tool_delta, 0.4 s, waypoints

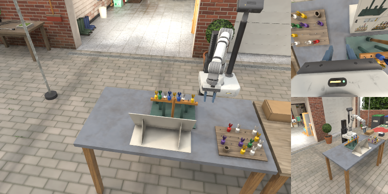R 413 850 1033, -4 98 -22, -99 0 17, 42. Base. Camera 1126, -1 62 78, 100 1 0

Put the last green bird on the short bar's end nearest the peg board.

R541366573500489499500 B500500500
